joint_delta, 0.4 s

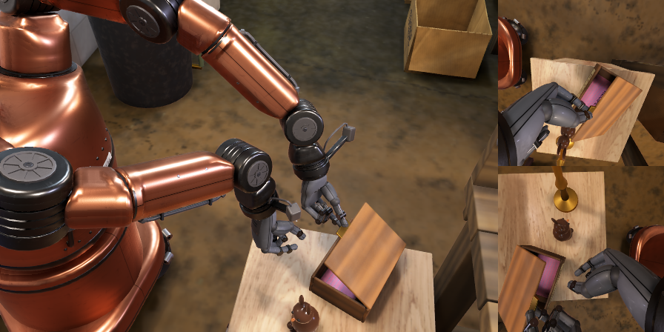R joints 19 86 52 75 77 -59 18, 625 -7 690, 65 46 -60, -36 -52 -78, 5, tips 13 26 105, 13 52 105, 5 37 63, -8 34 55. L joints -17 82 -33 58 48 30 129, 694 62 690, 79 -40 -47, 45 -14 88, 0, tips 13 -33 104, 14 -45 105, 5 -38 53, -9 -35 47. Torso joints 18. Camera 704 -479 1394, -23 64 -73, 94 33 0

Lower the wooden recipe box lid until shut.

R500500500499500500499500t500500500i500501500m500500500r500500500 L558475623582542356346500t501489496i501510496m500500500r500500500
